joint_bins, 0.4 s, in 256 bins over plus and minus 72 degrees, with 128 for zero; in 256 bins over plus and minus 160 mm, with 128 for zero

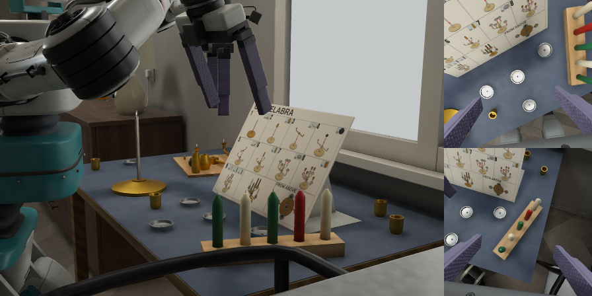R joints 99 62 -62 119 -80 99 31, 430 -234 305, 34 19 -92, 48 -88 0, 128. L joints 115 15 -92 85 -67 96 -109, 441 24 269, 0 0 -100, 0 -100 0, 128. Torso joints 257. Base. Camera 251 -1106 401, 17 97 -19, 98 -17 0

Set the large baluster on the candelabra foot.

128 128 128 128 128 128 128 255 128 128 128 128 128 128 128 255 128 147 130 151
